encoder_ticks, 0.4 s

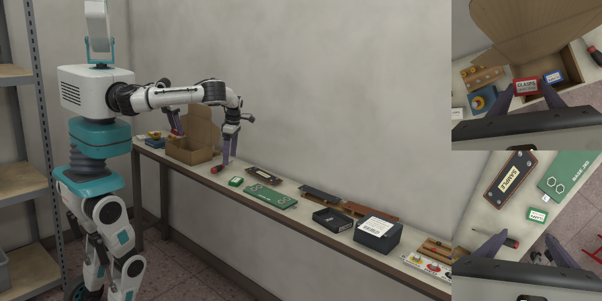R joints 108 54 -123 91 -77 69 -85, 492 -332 911, 0 6 -100, -89 -45 -3, 104. L joints 60 23 -59 102 52 -101 51, 512 81 935, 28 -7 -96, -20 -98 1, 69. Torso joints 390. Base. Camera -645 -1425 1518, 67 66 -34, 71 -70 4
3272,2663,645,3086,1174,2837,1076,104,2733,2312,1381,3207,2635,896,2626,69,390,0,0,2048

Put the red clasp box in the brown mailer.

3201,2696,654,3072,1062,2818,1164,104,2741,2211,1341,3099,2526,918,2742,65,391,0,0,2048
